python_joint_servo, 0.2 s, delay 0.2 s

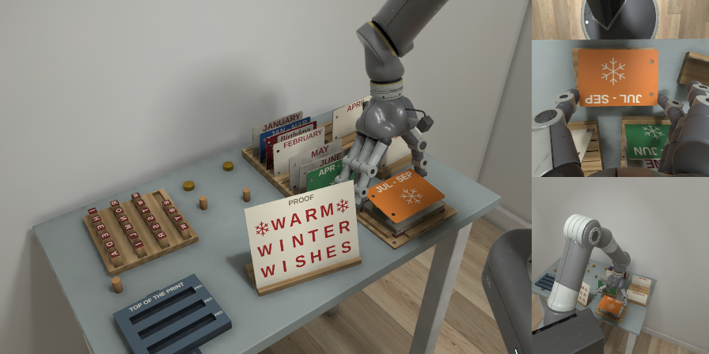R joints 57 24 -6 117 -15 62 -114, 246 -358 70, -13 21 -97, 83 55 1, 133, tips 0 -81 176, 30 111 167, 0 75 178, -30 113 167. Torso joints 699. Base. Camera 445 464 692, 5 -80 -60, -100 -4 -2
arm.servo_j([0.996, 0.427, -0.100, 2.043, -0.258, 1.079, -1.993])
arm.gripper.move(0.133)
arm.move_thumb(0.000, -0.081, 0.176)
arm.move_index(0.030, 0.111, 0.167)
arm.move_middle(0.000, 0.075, 0.178)
arm.move_ring(-0.030, 0.113, 0.167)
torso.move(0.699)
base.move(0.000, 0.000, 0.000)

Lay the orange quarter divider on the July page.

arm.servo_j([1.021, 0.430, -0.070, 2.049, -0.270, 1.058, -1.970])
arm.gripper.move(0.118)
arm.move_thumb(0.000, -0.078, 0.177)
arm.move_middle(0.000, 0.070, 0.178)
arm.move_ring(-0.030, 0.117, 0.163)
